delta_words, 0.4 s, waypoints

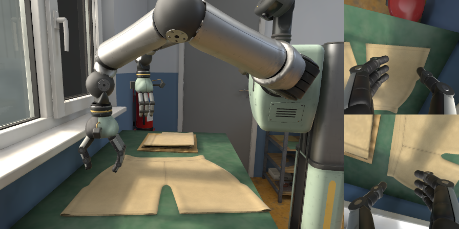R -122 180 1058, 0 100 0, 35 0 -94, 62, tips 0 -43 145, 23 37 146, 0 37 146, -23 37 146. L -199 275 679, 0 100 0, -100 0 -6, 62, tips 0 43 145, 23 -37 147, 0 -37 147, -23 -37 147. Base. Camera 1227, 0 18 98, 100 -1 0

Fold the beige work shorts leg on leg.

R left 20 down 40 away 10 ccw 14 close 8t500506500i500496500m500496500r500496500 L left 20 down 20 tipaway 0 close 6t500494500i500501500m500501500r500501500 B500500500
